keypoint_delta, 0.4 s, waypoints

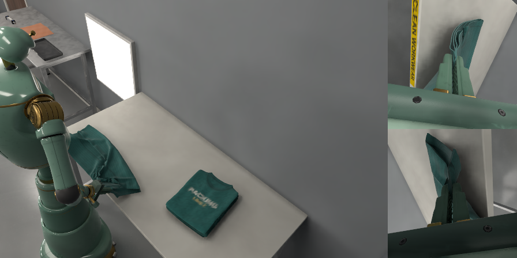R -388 1409 998, 55 64 53, -46 77 -45, 4. L -779 1407 1401, 55 63 54, 46 -77 44, 4. Base. Camera 1496, 4 68 73, 100 -5 0

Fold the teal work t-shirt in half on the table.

R499462500498503498502496502 L499462500499503498503496502 B500500500
